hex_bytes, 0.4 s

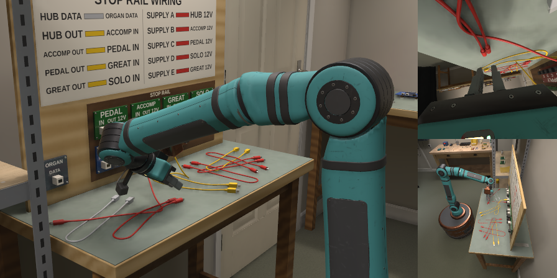R -86 455 1193, 53 64 56, -72 0 69, 19. Base. Camera 1374, 0 27 96, 100 -1 0

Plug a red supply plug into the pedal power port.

7F77FF804809803806D4B800800800
